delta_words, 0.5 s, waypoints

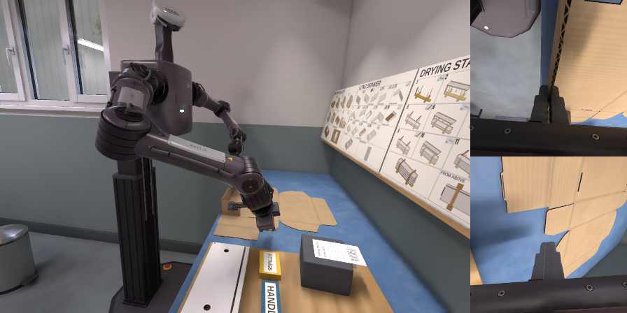R 127 374 672, 32 72 62, -5 -64 77, 0. L -10 381 1016, -10 82 -56, 98 0 -17, 3. Base. Camera 437, 1 22 98, 100 -3 0

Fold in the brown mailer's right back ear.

R right 5 down 21 away 3 tipaway 0 L left 1 up 13 away 4 tipnear 4 tipleft 1 close 3 B500500500
